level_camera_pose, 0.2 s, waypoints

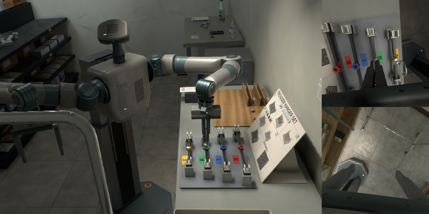R -509 691 978, 0 100 0, -97 0 -26, 128. L 147 820 1213, 0 100 0, -100 0 8, 3. Base. Camera 974, -4 47 88, 100 8 0
R373673494500600500403500474128 L537705553500600500400500508003 B500500500

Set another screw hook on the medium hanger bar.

L537705554500600500400500508000
